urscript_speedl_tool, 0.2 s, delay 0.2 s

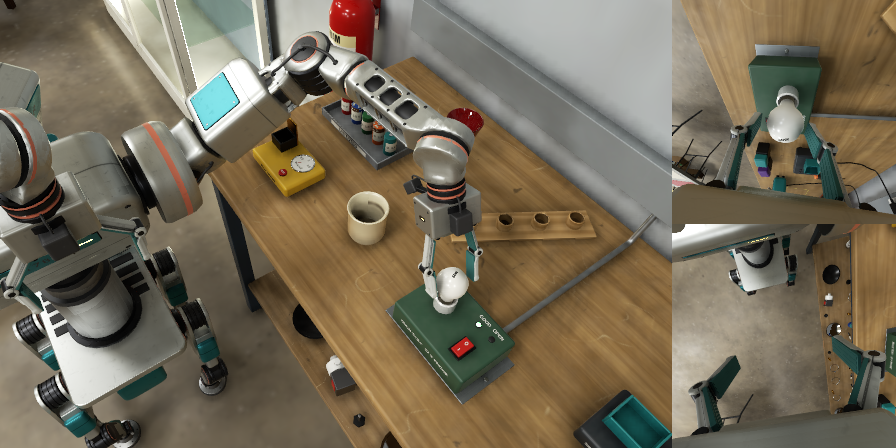R -348 650 383, 0 100 0, 83 0 56, 144. L 216 828 490, 17 91 -37, 91 0 41, 75. Camera 994, 0 80 60, 100 0 0

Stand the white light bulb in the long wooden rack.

speedl(in_tool([0.000, 0.000, 0.000, 0.00, 0.00, 0.00]), a=5) # right
rq_move(0) # right
speedl(in_tool([-0.022, 0.002, -0.047, 0.00, 0.00, 0.00]), a=5) # left
rq_move(159) # left
